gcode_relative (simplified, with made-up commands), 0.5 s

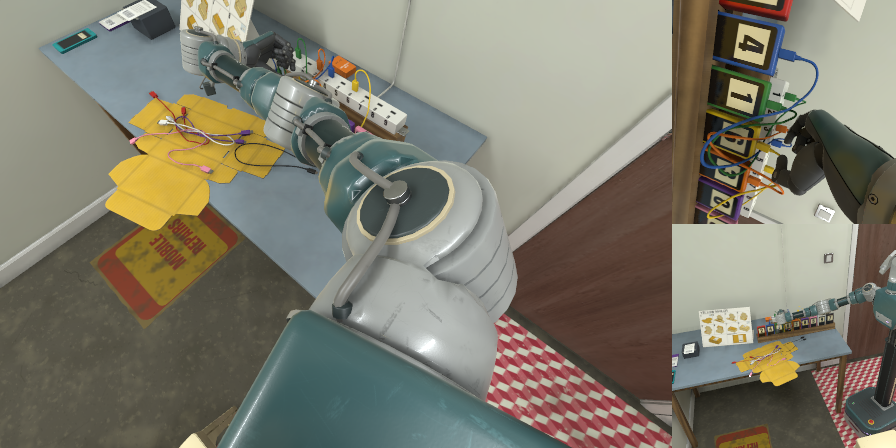R 481 -621 996, -83 -29 -48, 33 -94 -1, 9, tips 17 31 106, 17 66 108, 6 43 74, -10 40 66, -21 39 59. Base. Head -63 62. Camera 84 -63 1494, 21 -42 -88, -89 -46 0

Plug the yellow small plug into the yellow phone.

G91 G1 X-13.6 Y30.5 Z21.5 A12.3 B-31.8 C-6.8 S8.0
M100 (index) 0.1 -1.9 -0.2
